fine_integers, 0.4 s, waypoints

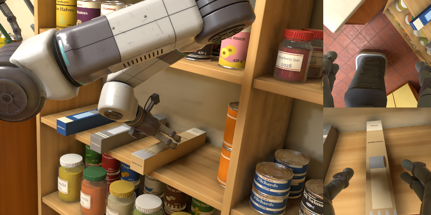R 459 -556 877, 55 -58 -60, -73 -68 -1, 79, tips 0 -49 146, 12 48 147, -12 48 147. L 562 -63 1122, 0 0 -100, 0 -100 0, 126, tips 0 75 145, 12 -74 147, -12 -74 147. Camera -490 -423 1279, 94 -12 -31, -10 -99 9
45887,-55605,87730,23186,-10169,11732,7932,0,-4867,14573,1152,4788,14691,-1152,4764,14691,56221,-6280,112211,-31400,-3,22,12610,0,7514,14544,1151,-7403,14656,-1151,-7403,14656

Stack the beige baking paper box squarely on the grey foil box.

46074,-55817,87330,23339,-9720,11821,7942,0,-4891,14572,1151,4762,14684,-1151,4762,14685,56202,-6222,112229,-31412,-4,6,12610,0,7514,14544,1151,-7403,14656,-1152,-7403,14656
